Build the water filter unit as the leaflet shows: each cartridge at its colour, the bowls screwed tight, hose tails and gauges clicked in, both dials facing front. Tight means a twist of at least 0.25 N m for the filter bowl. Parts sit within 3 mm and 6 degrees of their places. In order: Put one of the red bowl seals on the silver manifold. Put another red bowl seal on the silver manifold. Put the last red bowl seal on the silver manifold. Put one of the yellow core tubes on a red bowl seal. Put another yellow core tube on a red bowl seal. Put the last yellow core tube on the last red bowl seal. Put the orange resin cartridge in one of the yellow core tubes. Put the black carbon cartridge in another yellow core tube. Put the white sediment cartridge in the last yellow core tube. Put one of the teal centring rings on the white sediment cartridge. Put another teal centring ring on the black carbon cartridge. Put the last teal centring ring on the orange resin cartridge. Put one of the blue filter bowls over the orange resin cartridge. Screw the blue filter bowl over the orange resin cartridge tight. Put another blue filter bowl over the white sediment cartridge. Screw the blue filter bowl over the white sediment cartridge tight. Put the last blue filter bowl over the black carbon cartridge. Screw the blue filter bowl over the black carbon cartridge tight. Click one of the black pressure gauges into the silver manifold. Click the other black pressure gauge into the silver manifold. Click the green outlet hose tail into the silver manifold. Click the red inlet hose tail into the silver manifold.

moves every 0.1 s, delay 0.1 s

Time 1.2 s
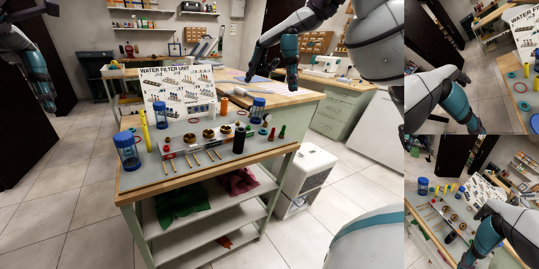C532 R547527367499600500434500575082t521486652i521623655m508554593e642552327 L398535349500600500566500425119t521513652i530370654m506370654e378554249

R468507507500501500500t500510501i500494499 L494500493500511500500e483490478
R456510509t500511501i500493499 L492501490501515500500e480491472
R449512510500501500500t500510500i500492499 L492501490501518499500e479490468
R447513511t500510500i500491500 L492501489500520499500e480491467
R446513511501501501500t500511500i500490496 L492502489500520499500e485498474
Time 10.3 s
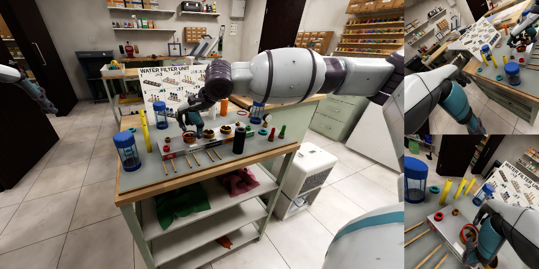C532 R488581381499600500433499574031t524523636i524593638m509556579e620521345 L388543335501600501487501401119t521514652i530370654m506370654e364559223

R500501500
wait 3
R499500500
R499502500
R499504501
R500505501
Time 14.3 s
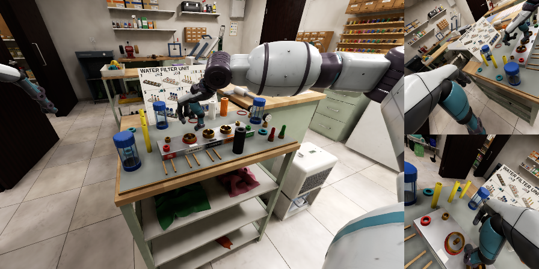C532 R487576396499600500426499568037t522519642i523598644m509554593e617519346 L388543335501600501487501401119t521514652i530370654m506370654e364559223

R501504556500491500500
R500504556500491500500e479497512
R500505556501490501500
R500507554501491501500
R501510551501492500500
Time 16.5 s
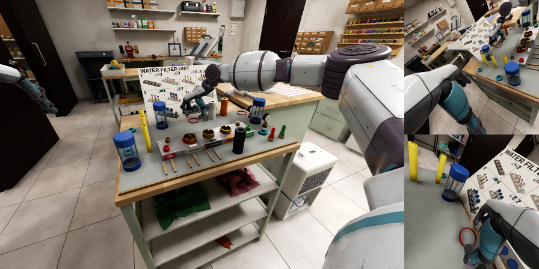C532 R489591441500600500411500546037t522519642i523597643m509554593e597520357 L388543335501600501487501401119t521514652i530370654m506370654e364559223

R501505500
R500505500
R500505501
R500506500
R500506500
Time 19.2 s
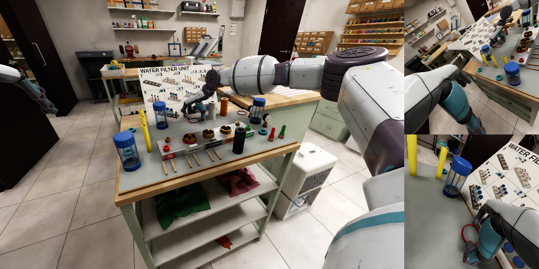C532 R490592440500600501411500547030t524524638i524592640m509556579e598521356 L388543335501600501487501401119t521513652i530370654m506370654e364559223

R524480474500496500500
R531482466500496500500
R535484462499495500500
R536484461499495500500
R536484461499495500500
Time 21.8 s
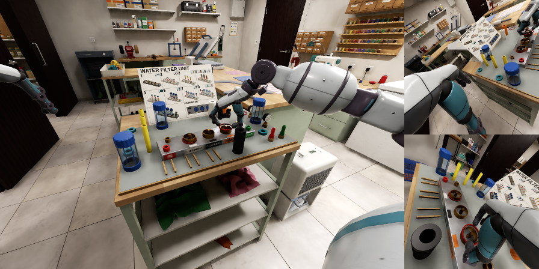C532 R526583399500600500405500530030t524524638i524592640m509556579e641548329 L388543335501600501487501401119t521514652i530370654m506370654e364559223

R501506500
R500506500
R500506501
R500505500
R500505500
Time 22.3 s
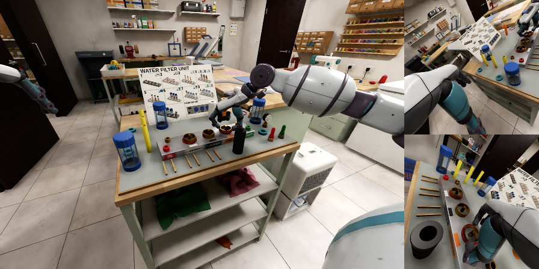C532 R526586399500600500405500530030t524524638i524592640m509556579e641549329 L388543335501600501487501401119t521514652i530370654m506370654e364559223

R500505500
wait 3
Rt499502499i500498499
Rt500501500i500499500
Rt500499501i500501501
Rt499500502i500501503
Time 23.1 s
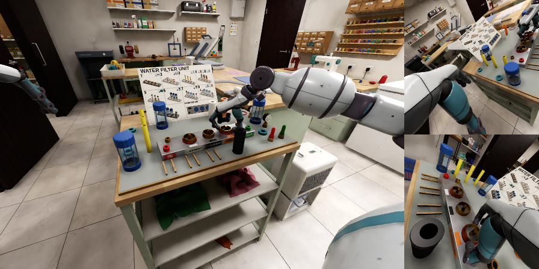C532 R526587399500600500405500530031t523523638i524592640m509556579e641549329 L388543335501600501487501401119t521514652i530370654m506370654e364559223

R500500500t498499503i499502503
Rt498499504i499502504
Rt500499503i499502504
Ri499503504
R500502501t501499501
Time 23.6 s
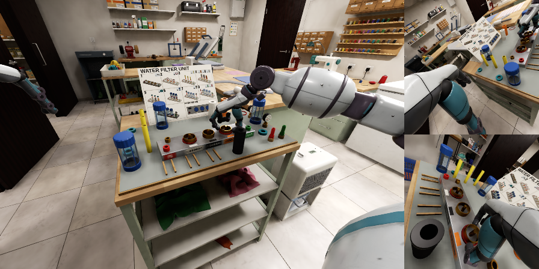C532 R526586399500600501405500530033t522521642i523593644m509556579e641549329 L388543335501600501487501401119t521514652i530370654m506370654e364559223

R500502501i499504502
R500501501
R500499501i500505501
R500493501
R501483501i500503500
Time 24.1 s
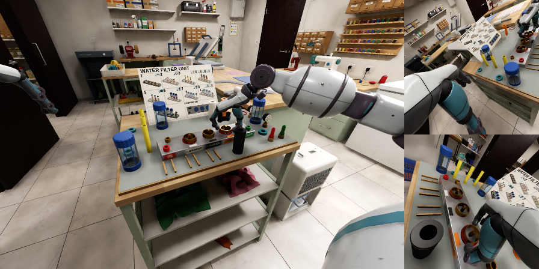C532 R526584399500600500405500530036t523521643i523598646m509556579e641549329 L388543335501600501487501401119t521514652i530370654m506370654e364559223

R503472506500499500500t500499500i500500498m500499505
R507464514t500498500m500498509
R512464524500498500500i499500500m500499513
R517469533500497500500t500499498i500500498
R520475541500497500500
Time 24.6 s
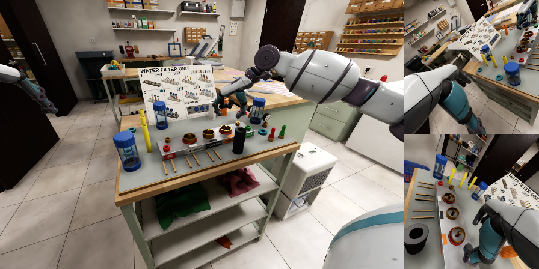C532 R531569409499600500404499528036t523519643i522598645m509554592e638542332 L388543335501600501487501401119t521514652i530370654m506370654e364559223

R522481544500497500500t500500499
R523486546500497499500
R523490546500497499500e482478515
R523492547500497499500e478480517
R523495547501496500500e476478517
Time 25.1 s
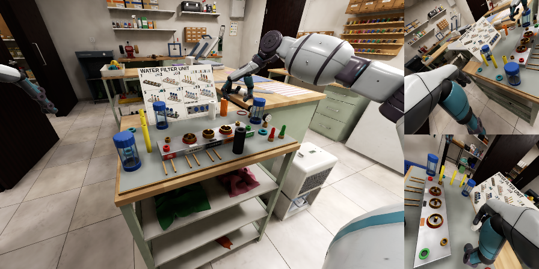C532 R543562432500600499402500522036t523519642i523597643m509554593e629531340 L388543335501600501487501401119t521514652i530370654m506370654e364559223

R523495548501496500500e472478518
R524496548501497499500
R523502547501497499500
R522507546501497499500
R520515541500497499500
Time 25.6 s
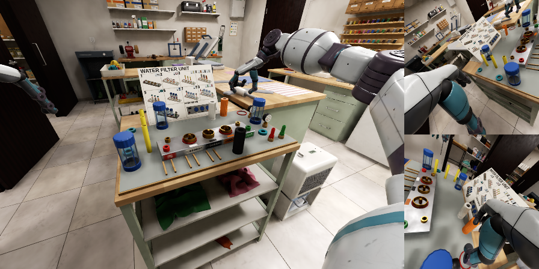C532 R555561456499600500401499515036t523519642i523597643m509554593e610521351 L388543335501600501487501401119t521514652i530370654m506370654e364559223

R515523532
R510533521501499499500
R505540511
R503543505
R501540501
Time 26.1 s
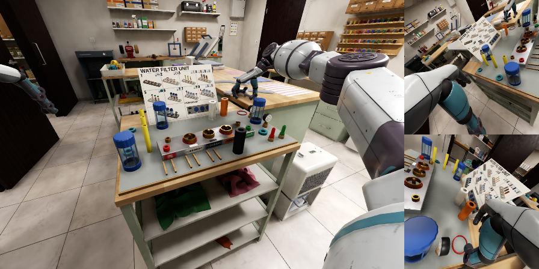C532 R559580466500600500401500513036t523519642i523597643m509554593e598526358 L388543335501600501487501401119t521514652i530370654m506370654e364559223

R500533500
R500524500
R500515500
R500508500
R500503500
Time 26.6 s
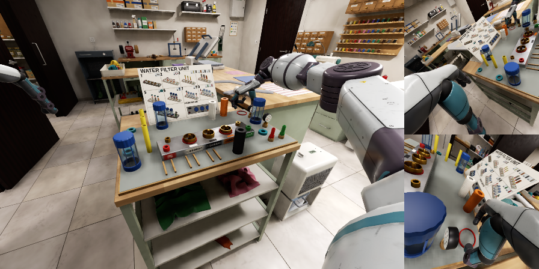C532 R560589466500600500401500513036t523519642i523597643m509554593e599530358 L388543335501600501487501401119t521514652i530370654m506370654e364559223

R500501500
hold
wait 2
R500501500
R500504501500500499500
R501506501
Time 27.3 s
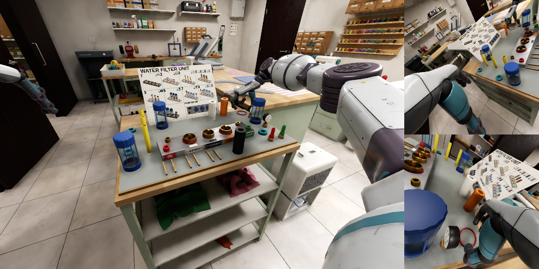C532 R560590467501600500401500513036t523519642i523597643m509554593e599530358 L388543335501600501487501401119t521514652i530370654m506370654e364559223

R501506501
R501505501
R500505500
R500505500
R501506500
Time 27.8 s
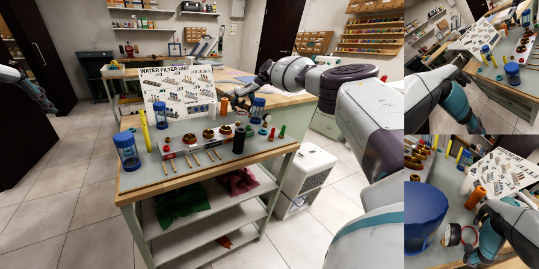C532 R560593467501600500401501513036t523519642i523597643m509554593e598531358 L388543335501600501487501401119t521513652i530370654m506370654e364559223

R500505500
R500505500
R500505500
R500505500t500501500i500498500
R500500500t500504499i500496499m500500498
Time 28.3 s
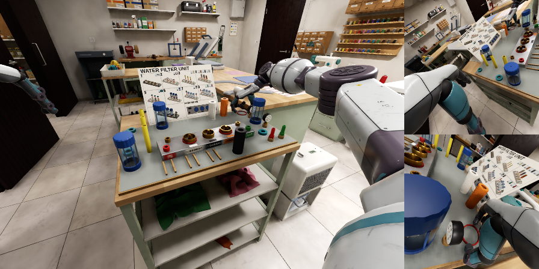C532 R560595467501600500401501513036t523519641i523597643m509554593e598532358 L388543335501600501487501401119t521514652i530370654m506370654e364559223

Rt501506499i501493499m500499496
hold
Ri500497499m500500496
Rt500501500i500500499m500500496
Rm500500496
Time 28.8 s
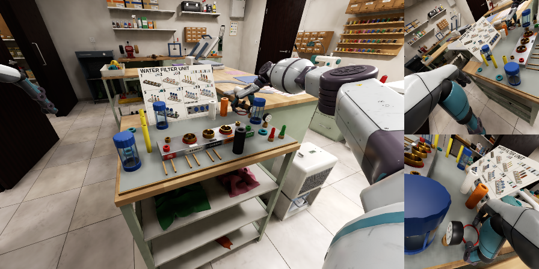C532 R560595467501600500401501513028t523524640i524591641m509554587e599532358 L388543335501600501487501401119t521514652i530370654m506370654e364559223

Rt500501499i500499499m500500496
R500501500t500502498i500498498m500500496
R500502500t500503498i500497498
R500502500m500501497
Rt501504498
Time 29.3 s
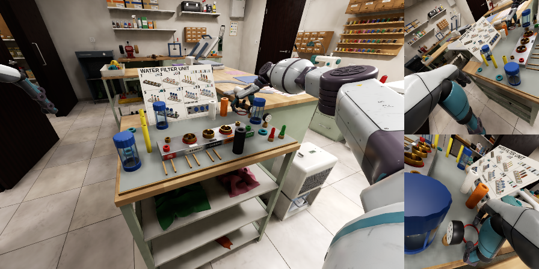C532 R560595467501600500401501513029t523524639i524592640m509555580e599532358 L388543335501600501487501401119t521514652i530370654m506370654e364559223

Rm500501498
Ri501496498m500501498
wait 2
Rt500504498
hold
R500495500
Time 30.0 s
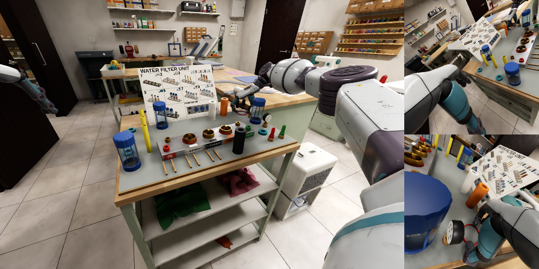C532 R560595467501600500401501513030t523523638i524592639m509556578e599532358 L388543335501600501487501401119t521514652i530370654m506370654e364559223

R499485500
R499471500
R499458500
R499451500
R499451500
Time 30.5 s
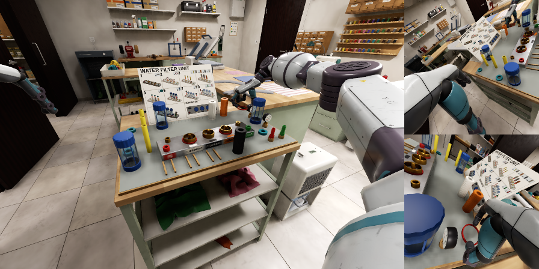C532 R560582467500600500401500513030t523523637i524592639m509556578e598526358 L388543335501600501487501401119t521514652i530370654m506370654e364559223

R498457498499501499500
R496465495499502499500
R491474488500504499500
R485483477500506500500
R478491466500508500500
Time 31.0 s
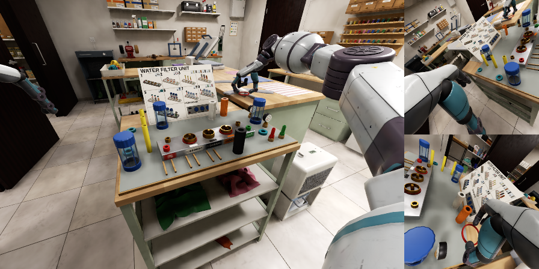C532 R556563462502600500402502519030t523523637i524592639m509556578e604519353 L388543335501600501487501401119t521514652i530370654m506370654e364559223

R473498459500510500500
R470503456500511500500
R469506456500512501500
R469507456500512501500
R469507455500512501500
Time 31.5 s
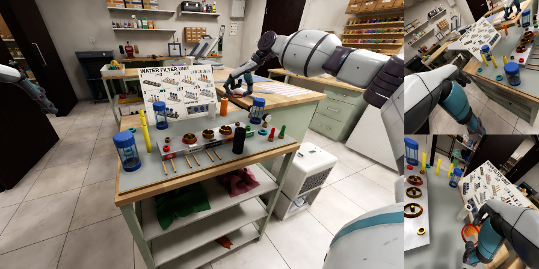C532 R542564443502600500407502536030t523523637i524592639m509556578e626527342 L388543335501600501487501401119t521514652i530370654m506370654e364559223

R469507455499511501500
R469507455499511501500
R469506456500511501500
R470506456500512500500
R470507456499512500500
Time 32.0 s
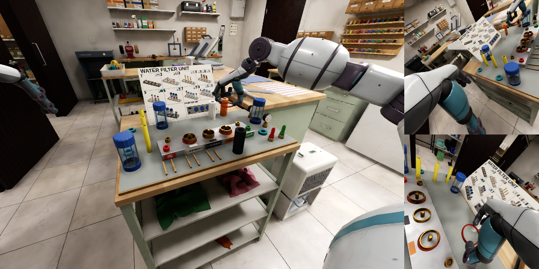C532 R525567417502600500417501556030t523523637i524592639m509556578e634535336 L388543335501600501487501401119t521514652i530370654m506370654e364559223

R470507456499511501500
R470508457499511501500
R471510459500510500500
R474514464500509500500
R481520473499507500500
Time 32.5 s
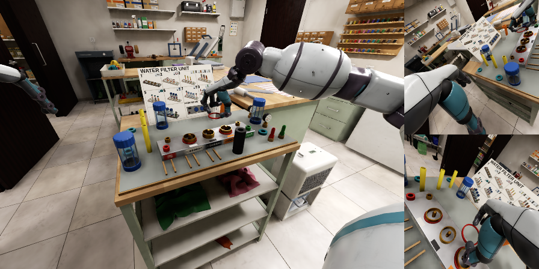C532 R510572396502600500430501571030t523523637i524592639m509556578e633535336 L388543335501600501487501401119t521514652i530370654m506370654e364559223

R489523483499505500500
R495522492
R499517498
R500510500
R500504500
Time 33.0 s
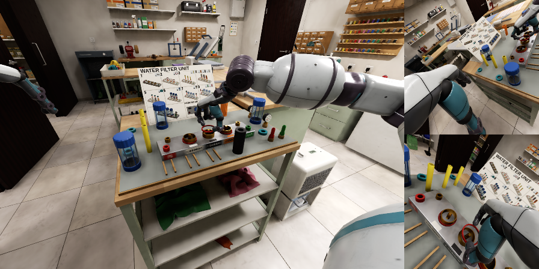C532 R507581391502600499433502574030t523523637i524592639m509556578e633535337 L388543335501600501487501401119t521514652i530370654m506370654e364559223

R500502500
hold
hold
hold
R500500499
R500501498
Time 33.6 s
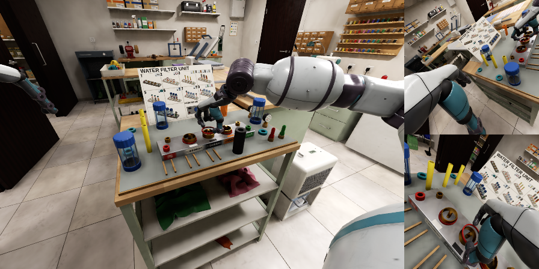C532 R507582391502600499433502574030t523523637i524592639m509556578e633536337 L388543335501600501487501401119t521514652i530370654m506370654e364559223

R500502497
R500504498
R500505499
R500506500
R500506500
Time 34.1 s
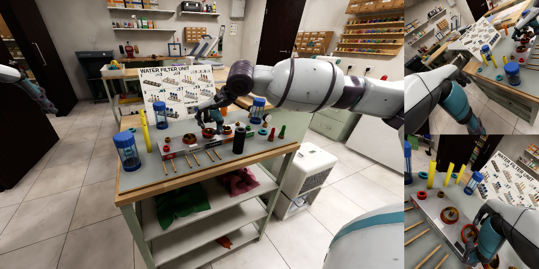C532 R507583390502600499433502574030t523523637i524592639m509556578e633536336 L388543335501600501487501401119t521513652i530370654m506370654e364559223

R500506501
R500506501
R500506500
R500504500t501504500i500495498
R500502500
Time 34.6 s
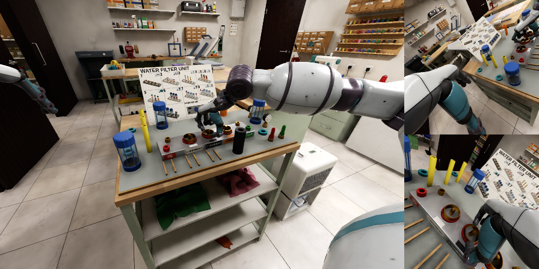C532 R507587390502600499433502574030t524523637i524592639m509556578e633537336 L388543335501600501487501401119t521514652i530370654m506370654e364559223

hold
hold
Rt501504499i501497499
Rt500502499i500499499
Rt500500501i500500501
Rt499499502i499500502
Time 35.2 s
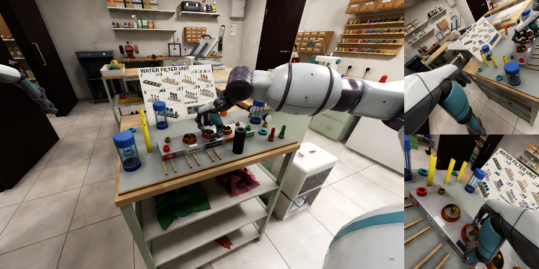C532 R507587390502600499433502574030t524523638i524592638m509556578e633537336 L388543335501600501487501401119t521514652i530370654m506370654e364559223

Rt498499503i499501503
Rt499498502i499501503
Rt499498503i499502504
Ri499502504
hold
Rt500499502i499503503
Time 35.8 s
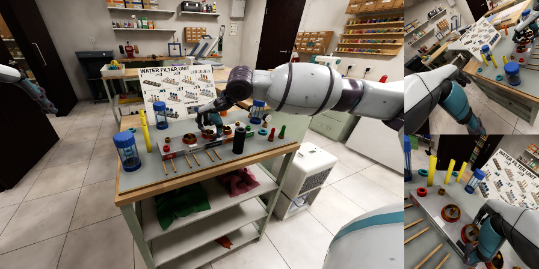C532 R507586390501600500433501574034t522520643i523593644m509556578e633537337 L388543335501600501487501401119t521514652i530370654m506370654e364559223

hold
R500502500i499504502
R500501500
R500500501i499505501
R500498501i499504500
R500489500i500503499
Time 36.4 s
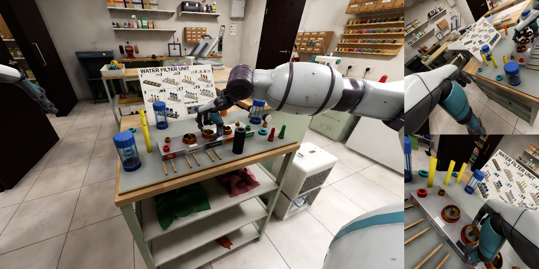C532 R507586390501600500433501574036t522519644i522597646m509556578e633537336 L388543335501600501487501401119t521514652i530370654m506370654e364559223

R500479500i500500499m500499502
R500472500t500499499i500499499m500499507
R500471500m500498509
R500477499t500499499m500499509e498497503
R500484499i500501500m500500507
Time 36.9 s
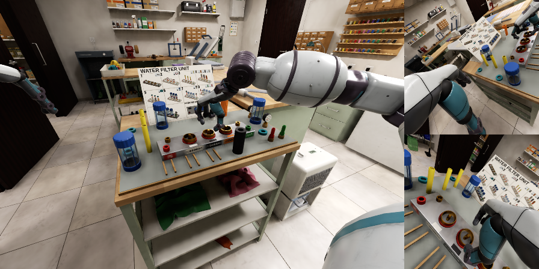C532 R507574390501600499433501574036t523519644i522597645m509554586e633534337 L388543335501600501487501401119t521514652i530370654m506370654e364559223

R501493500
R500496501m500501503
hold
hold
hold
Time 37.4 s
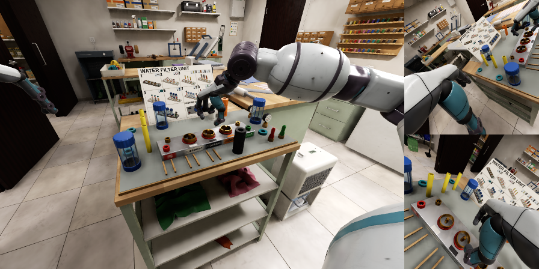C532 R507571390502600499433502574038t522518643i522598645m509554593e632534337 L388543335501600501487501401119t521514652i530370654m506370654e364559223

Rt500498502i500503503m499500503
Rt502490507i502512508m499502520
Rt501480509i506522509m498524546
Rt498475507i509524506m500553555
Rt496480502i508514502m501564538
Rt499489499i505504500m502551513
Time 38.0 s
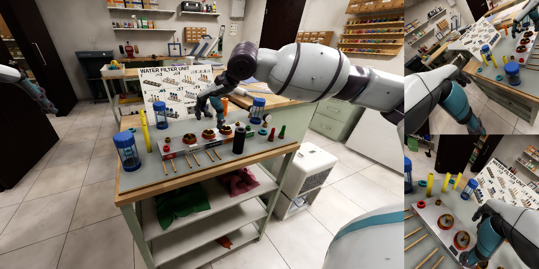C532 R507571390502600499433502574104t521491653i531627654m508603654e632534337 L388543335501600501487501401119t521514652i530370654m506370654e364559223

Ri503503500m501528501
hold
Rt500502500i501499500m501499499
R492497497t500505501i500493501m501493500
R482494494t500508501i500490501m500490500
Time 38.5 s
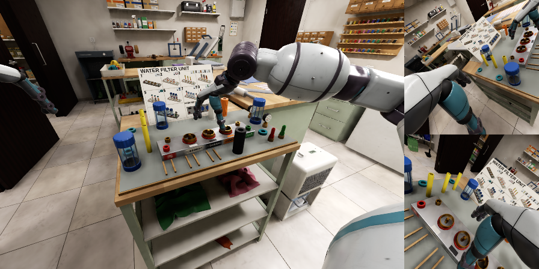C532 R507571390502600499433502574118t522489652i534627654m509627654e632533338 L388543335501600501487501401119t521514652i530370654m506370654e364559223

R474491492t500510501i500490500m500490500
R472490491t499511500i500490500m500489500
R471489491t499511500i500490500m500489500
R471490491501500501500t500510500i500490500m500489500
R471490491t500510500i500489500m500489500
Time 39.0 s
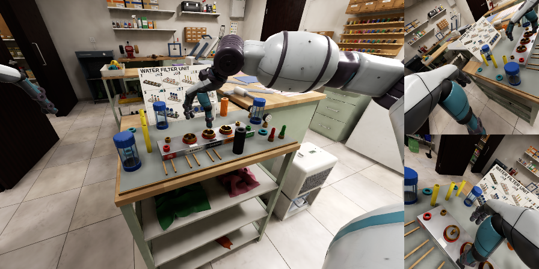C532 R493566386502600499433502574085t521505653i534609655m509610655e622520343 L388543335501600501487501401119t521514652i530370654m506370654e364559223

R471490491t500511500i500489500m500489500
R471489491t500510500i500489500m500489500
R471489491t500509500i500489500m500489500
R471489491t500509500i500489500m500489500e476480508
R471490491t500509500i500495500m500495500e475482508
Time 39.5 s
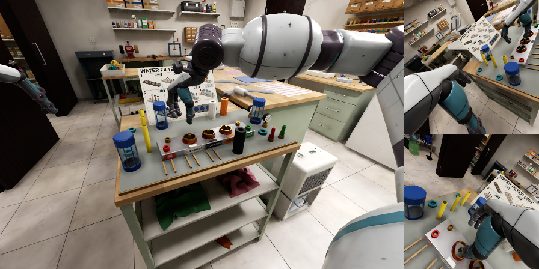C532 R477560381501600500433501574049t521521653i534590655m509591655e609508348 L388543335501600501487501401119t521514652i530370654m506370654e364559223

R471490491t500504500m500499500
R471490491500500501500t500502499i500497499m500497499
R471489491i500498500m500499500
R471490491t500503500m500498500
R471491491t500502500
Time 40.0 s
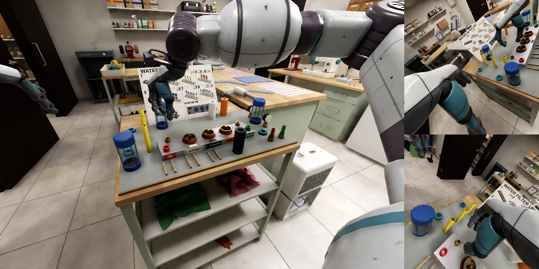C532 R461555376501600500433501574040t521526653i534586655m509588655e595497351 L388543335501600501487501401119t521514652i530370654m506370654e364559223

R471494491t500499501
R472500491t500502500e474489504
R475506492i500498500m500499500e476495505
R483512495t500501500i500500499
R492516498t500501500i500501500
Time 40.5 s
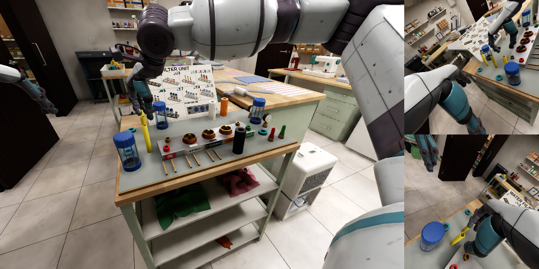C532 R449555372501600500433501574037t522529653i534585655m509586654e582492353 L388543335501600501487501401119t521514652i530370654m506370654e364559223

R499513500t500501500i500501500
R501507500
hold
R500501500
R499501500
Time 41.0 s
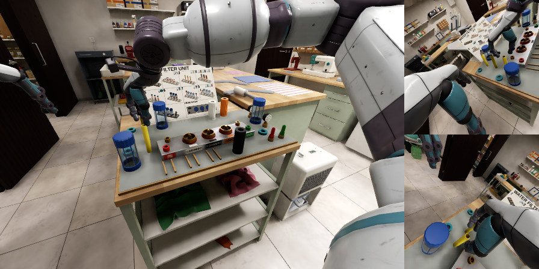C532 R448559372500600500433500574036t522529653i534586655m509586654e581493353 L388543335501600501487501401119t521514652i530370654m506370654e364559223

hold
hold
hold
R501506500500500501500t500503500i500497500m500497500
R501513500t500505500i500495500m500495500
R500518500m500496500
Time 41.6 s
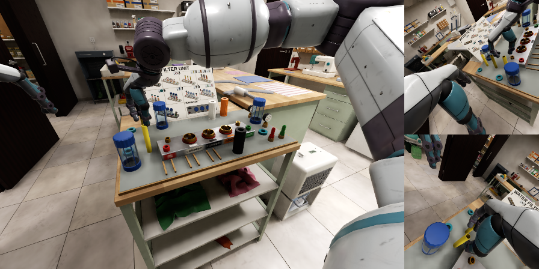C532 R448562372500600500433500574031t522532653i534584655m509583654e582494354 L388543335501600501487501401119t521514652i530370654m506370654e364559223

R499517500i500499500
R500515500t499500500i500499500m500499500
R500511500t500503500i500496500m500497500
R500506500i500498500m500498500
Rt501509498i499496499m500496499
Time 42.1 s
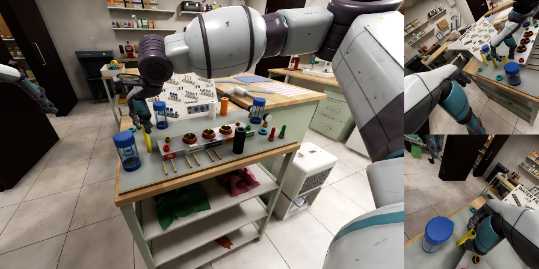C532 R448568372500600500433500574024t522535653i534580655m509580654e581496354 L388543335501600501487501401119t521514652i530370654m506370654e364559223

R500501500t500501500i500499500m500499500
Rt500501500i500499500m500499500
Rt500504499i500497499m500498499
Rt499500500i500498500m500498500
Rt499502501i500497501m500496501
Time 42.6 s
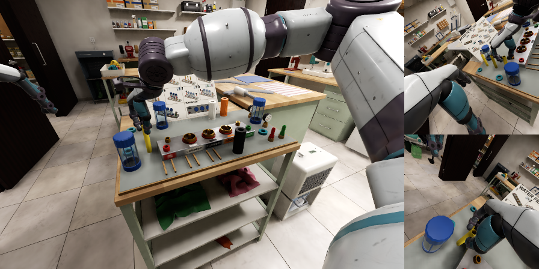C532 R448569372500600500433500574014t522541652i533576654m509576654e581496355 L388543335501600501487501401119t521514652i530370654m506370654e364559223

Ri500498501m500497501
Rt500503500i500495500m500495500
Rt500505500i500494500m500494500
Rt500502499i500499499m500499499
Rt501507498i500498498m500498498
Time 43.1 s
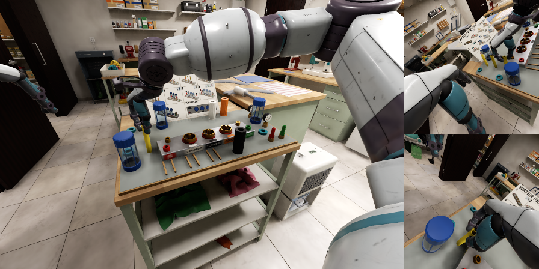C532 R448569372499600500433500574011t521541654i534572655m509572655e581496355 L388543335501600501487501401119t521514652i530370654m506370654e364559223

Rt501513496i499496498m500496497
Rt501515495i499493498m500494497
Rt501513496
hold
hold
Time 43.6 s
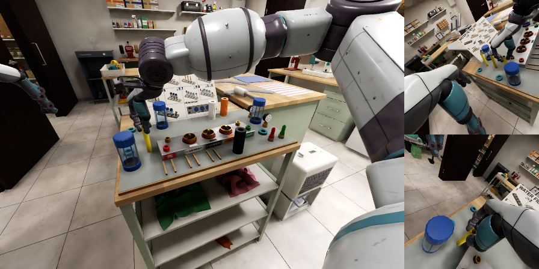C532 R448569372500600500433500574008t522544653i534573655m509572654e581496355 L388543335501600501487501401119t521514652i530370654m506370654e364559223

R500489500
R501479500
R504470500e507495496
R509468501
R520469504
